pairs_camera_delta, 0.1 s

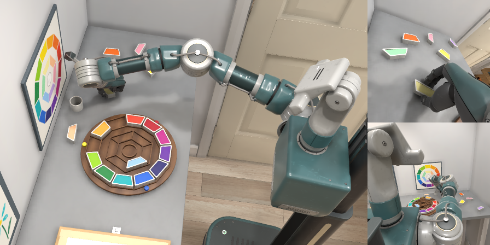R -260 -109 1493, -19 53 83, 64 -58 51, 20, tips 15 29 124, 24 63 126, 6 64 125, -10 41 61, -21 40 55. Base. Camera 1181, 11 -59 -80

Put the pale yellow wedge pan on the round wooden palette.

position x=+3 y=-4 z=-8 rotation rx=+0.0 ry=-0.5 rz=-0.9 grip=-15 thumb thumb_x=+2 thumb_y=+19 thumb_z=-6 index index_x=-2 index_y=-10 index_z=-3 middle middle_x=+0 middle_y=-8 middle_z=-3 ring ring_x=+0 ring_y=+0 ring_z=-2 little little_x=+0 little_y=+0 little_z=-1 | base forward=+0 left=+0 turn_left=+0.0
